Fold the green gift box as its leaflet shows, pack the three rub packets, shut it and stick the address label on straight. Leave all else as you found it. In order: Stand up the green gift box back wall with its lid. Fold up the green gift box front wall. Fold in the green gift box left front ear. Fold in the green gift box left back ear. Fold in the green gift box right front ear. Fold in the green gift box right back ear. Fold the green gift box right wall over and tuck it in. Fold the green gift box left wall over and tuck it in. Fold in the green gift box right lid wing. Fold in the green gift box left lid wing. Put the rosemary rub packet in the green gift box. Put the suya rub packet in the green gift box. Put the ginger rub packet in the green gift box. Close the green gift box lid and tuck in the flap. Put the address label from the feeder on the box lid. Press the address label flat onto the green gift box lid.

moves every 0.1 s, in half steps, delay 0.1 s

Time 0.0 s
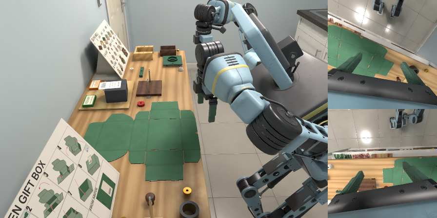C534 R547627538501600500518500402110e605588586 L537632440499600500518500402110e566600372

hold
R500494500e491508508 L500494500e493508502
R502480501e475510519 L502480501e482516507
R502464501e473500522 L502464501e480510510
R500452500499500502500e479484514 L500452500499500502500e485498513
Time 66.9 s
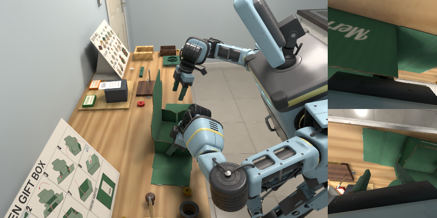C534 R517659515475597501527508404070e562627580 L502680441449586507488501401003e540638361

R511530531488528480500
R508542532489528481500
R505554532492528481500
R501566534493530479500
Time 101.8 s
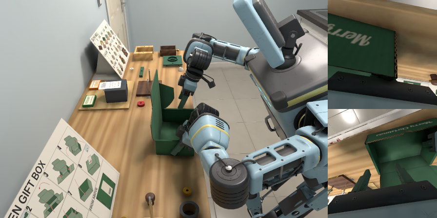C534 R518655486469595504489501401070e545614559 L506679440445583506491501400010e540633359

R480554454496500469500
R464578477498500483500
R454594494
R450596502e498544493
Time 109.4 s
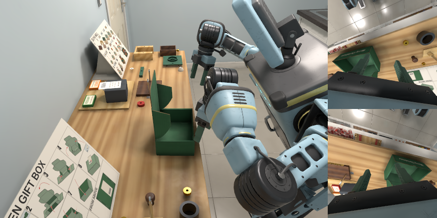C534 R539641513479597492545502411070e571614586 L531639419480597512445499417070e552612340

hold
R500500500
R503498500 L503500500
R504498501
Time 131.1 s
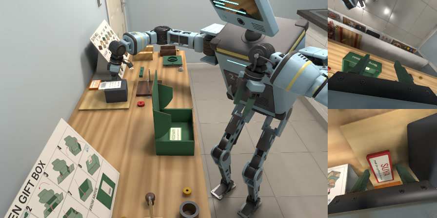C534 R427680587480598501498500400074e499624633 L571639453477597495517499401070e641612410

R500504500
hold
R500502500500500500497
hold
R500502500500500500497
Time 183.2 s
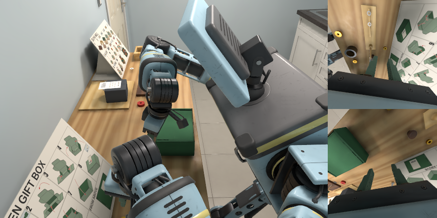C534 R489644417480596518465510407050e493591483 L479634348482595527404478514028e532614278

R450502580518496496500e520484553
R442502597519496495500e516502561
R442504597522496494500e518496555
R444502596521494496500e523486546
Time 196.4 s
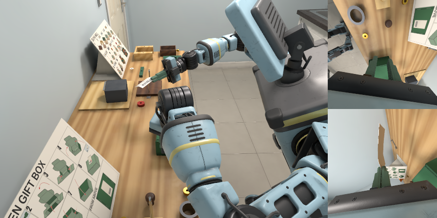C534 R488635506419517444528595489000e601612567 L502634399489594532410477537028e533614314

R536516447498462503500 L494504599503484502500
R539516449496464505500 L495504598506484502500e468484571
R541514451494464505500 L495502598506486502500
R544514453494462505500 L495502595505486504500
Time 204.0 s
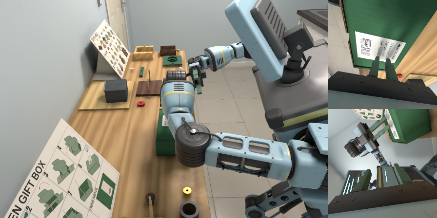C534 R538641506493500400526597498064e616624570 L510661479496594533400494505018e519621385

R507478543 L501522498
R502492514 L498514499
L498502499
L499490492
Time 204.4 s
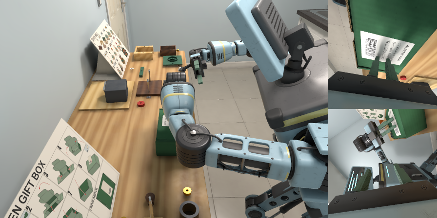C534 R540636516494500400525597498064e619623570 L512663480499594533400497506018e520623385

R498500499501500498500 L497488462
L496494436
L498514450
L498526483
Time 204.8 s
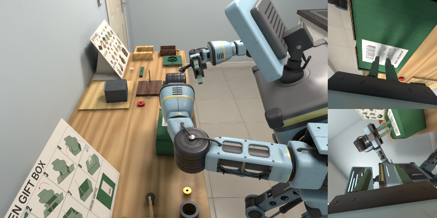C534 R540636516494500400526596499064e619623570 L511662472499594533400497505018e518623378

R500502503 L499520502
L499514502
L500502503
L500490503498500499540
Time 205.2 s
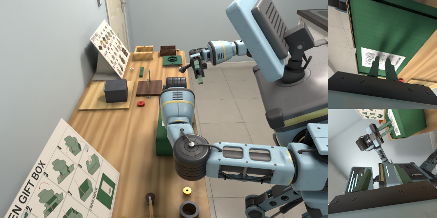C534 R540636516494501400526597499064e619623570 L511663470499594533400497505018e518624375

L499488502500500500540
L500492500500500500540
L500498497500500500538
L500502497
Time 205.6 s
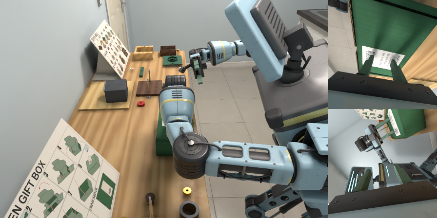C534 R540636516494500400526596499064e619623570 L511662470499595533400497505055e518623376

L500514500e500500497
L500526500
L500518500
L500514500
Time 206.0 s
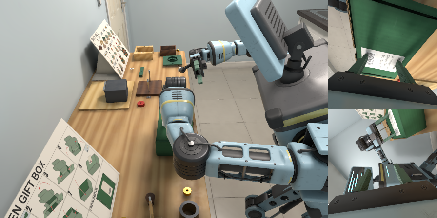C534 R540636516494501400526597499064e619623570 L511663470499594533400497505078e517623375

L500502500
L501490506
L502488540
L506494571
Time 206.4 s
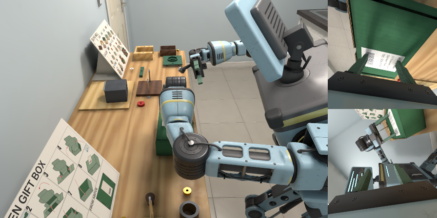C534 R540636516494500400526596499064e619623570 L511662470499595533400497505078e518623376

L506512555
L500526520
L497520498
L500514497
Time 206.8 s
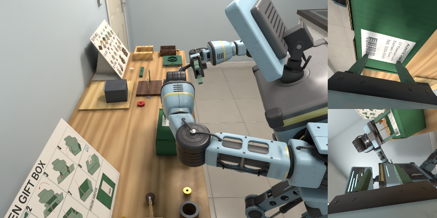C534 R540636516494500400526597499064e619623570 L512663481499594533400497505078e520623386

L500502497
L501486493
L504458472499496502500e494470475
L510436447499490504500e489458449
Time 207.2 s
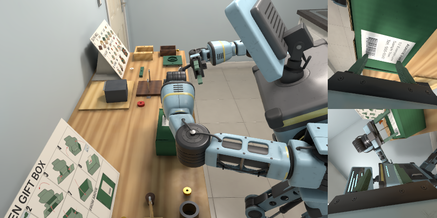C534 R540636516494500400526596499064e619623570 L512662480499595533400497506078e520623386

L516440427499484507500e488462427
L522454416499480507500
L525460413500478510500
L525462413500478510500
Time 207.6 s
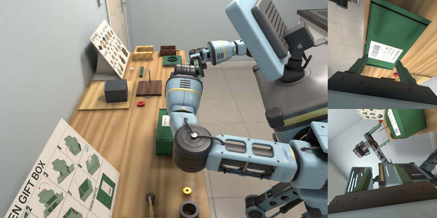C534 R540636516494500400526597499064e619623570 L515650465491594532400492494078e517615372

L525460413498478509500
L525460413498478509500
L525458413498478509500e510464432
L524462417498480509500e515464438
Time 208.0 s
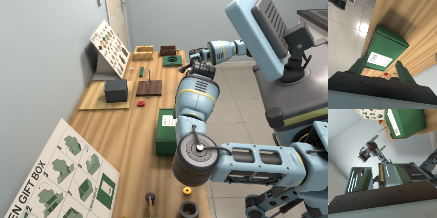C534 R540636516494500400526596499064e619623570 L521641446478593530404484478078e518609356

L515476448499488504500e511478466
Le505492491
hold
hold
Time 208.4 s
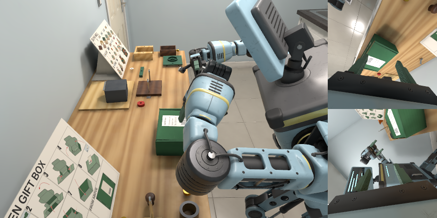C534 R540636516494501400526596499064e619623570 L524636435471592527407480469078e520604347

hold
hold
L501500498
R501500498
hold
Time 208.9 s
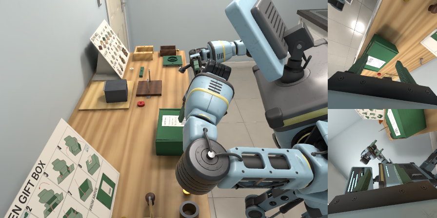C534 R540636516494500400526596499064e619623570 L524636435472592527407481469078e520604347

hold
hold
hold
hold
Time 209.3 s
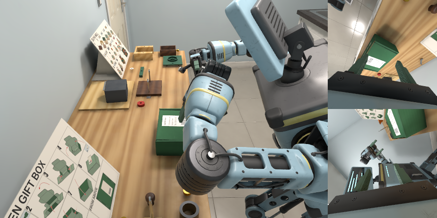C534 R540636515494501400526596499064e619623570 L524636435472592527407481469078e520604347

hold
hold
hold
hold
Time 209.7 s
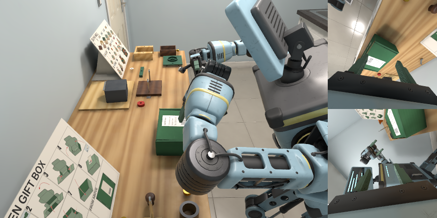C534 R540636515494501400526596499064e619623570 L524636435472592527407481469078e520604347

done
